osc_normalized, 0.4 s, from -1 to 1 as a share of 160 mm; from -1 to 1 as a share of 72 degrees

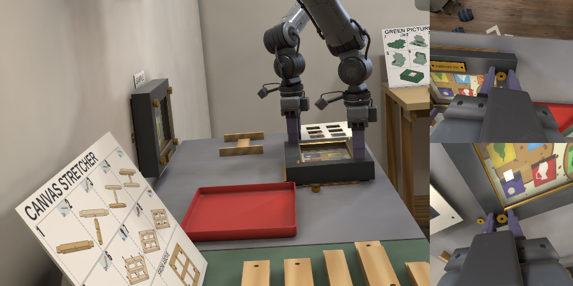R 403 -246 950, 0 0 -100, 22 98 0, 29. L 251 -24 950, 0 0 -100, 12 99 0, 29. Base. Camera 433 1526 1349, 11 -97 -22, -99 -9 -10

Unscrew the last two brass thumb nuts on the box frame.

[-0.002, 0.002, 0.000, -0.002, 0.003, -0.696, 0.39, 0.002, 0.003, -0.001, 0.001, 0.000, -0.695, 0.39, 0.000, 0.000, 0.000]
